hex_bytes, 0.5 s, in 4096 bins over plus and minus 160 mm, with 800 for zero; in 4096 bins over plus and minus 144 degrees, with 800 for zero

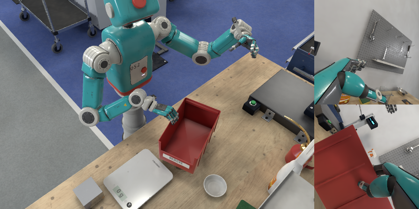R 67 792 596, 48 82 -32, 81 -55 -20, 4, tips 11 25 81, 14 43 81, 4 34 82, -8 35 80, -18 40 72. L 286 539 700, -62 11 -77, -70 35 62, 63, tips 10 8 81, 14 -69 82, 3 -70 83, -8 -70 80, -19 -69 68. Camera 934, 0 76 65, 100 0 0

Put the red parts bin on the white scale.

6CB7937EF83076A8DDFFF8008008008008008008008008008008008008008008007FE7FF7FC800800800000800800800800800800800800800800800800800800800
